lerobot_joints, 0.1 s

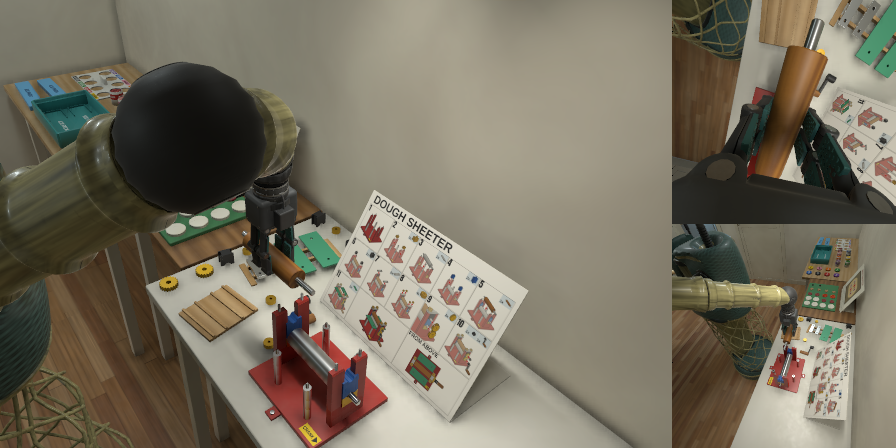R joints 134 34 46 123 -65 -59 -37, 596 -106 260, 0 1 -100, 96 27 0, 39. Torso joints 717. Base. Camera 342 -882 913, 36 73 -58, 91 -42 3
{"j1.pos": 134.3, "j2.pos": 33.7, "j3.pos": 45.9, "j4.pos": 123.1, "j5.pos": -64.7, "j6.pos": -59.5, "j7.pos": -37.4, "grip.pos": 35, "t1.pos": 716.9, "forward.pos": 0.0, "left.pos": 0.0, "turn_left.pos": 0.0}

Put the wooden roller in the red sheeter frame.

{"j1.pos": 136.3, "j2.pos": 38.3, "j3.pos": 43.7, "j4.pos": 121.9, "j5.pos": -64.6, "j6.pos": -62.6, "j7.pos": -41.4, "grip.pos": 22, "t1.pos": 716.7, "forward.pos": 0.0, "left.pos": 0.0, "turn_left.pos": 0.0}
